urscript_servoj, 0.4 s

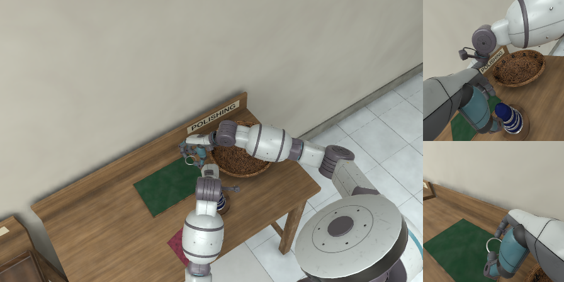R joints 69 34 -52 87 56 -55 39, 832 -63 101, -6 43 -90, 99 17 1, 25, tips 25 26 134, 25 88 136, 9 55 84. L joints 49 12 -32 118 25 -94 16, 639 -45 168, 3 -7 -100, -86 51 -6, 62, tips 21 -16 153, 30 -99 155, 5 -99 154. Torso joints 505. Base. Camera -5 421 1619, 46 -34 -82, -63 -78 -4
servoj([1.2034, 0.5888, -0.9079, 1.5268, 0.9744, -0.9522, 0.6775]) # right
rq_move(201) # right
set_thumb([0.025, 0.026, 0.134]) # right
set_index([0.025, 0.088, 0.136]) # right
set_middle([0.009, 0.055, 0.084]) # right
servoj([0.8615, 0.2154, -0.5558, 2.0669, 0.4383, -1.6446, 0.2710]) # left
rq_move(122) # left
set_thumb([0.021, -0.016, 0.153]) # left
set_index([0.030, -0.099, 0.155]) # left
set_middle([0.005, -0.099, 0.154]) # left
set_torso([0.505])
set_base([0.000, 0.000, 0.0000])

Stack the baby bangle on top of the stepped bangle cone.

servoj([1.1302, 0.7442, -0.8674, 1.8199, 0.9995, -1.0090, 0.7897]) # right
rq_move(233) # right
set_thumb([0.025, 0.029, 0.133]) # right
set_index([0.026, 0.083, 0.134]) # right
set_middle([0.009, 0.055, 0.081]) # right
servoj([0.7040, 0.3385, -0.4202, 2.2341, 0.3607, -1.4453, 0.3002]) # left
rq_move(97) # left
set_thumb([0.021, -0.011, 0.153]) # left
set_index([0.030, -0.105, 0.155]) # left
set_middle([0.006, -0.105, 0.154]) # left
set_base([0.000, 0.000, 0.0006])
